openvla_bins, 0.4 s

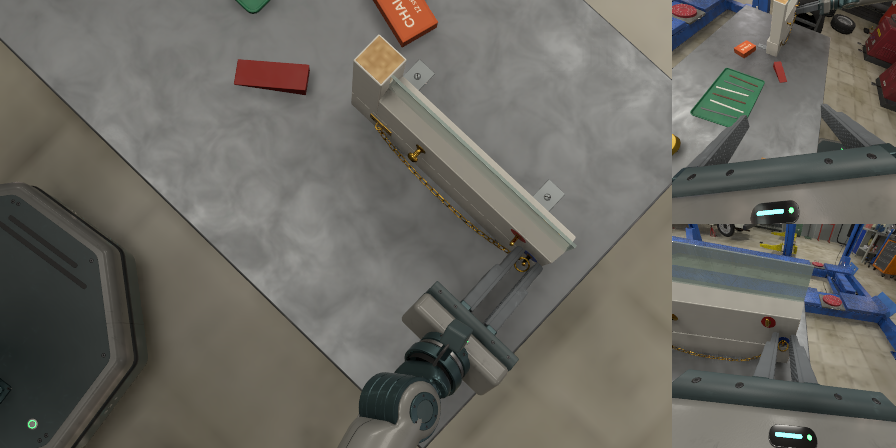R 229 52 1199, 62 -57 54, 72 69 -9, 19. L -361 -401 1141, 59 55 59, -37 84 -41, 128. Base. Camera 1300, 0 -12 -99

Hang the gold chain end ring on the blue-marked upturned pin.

128 128 128 128 128 128 58 128 128 128 128 128 128 255 128 128 128
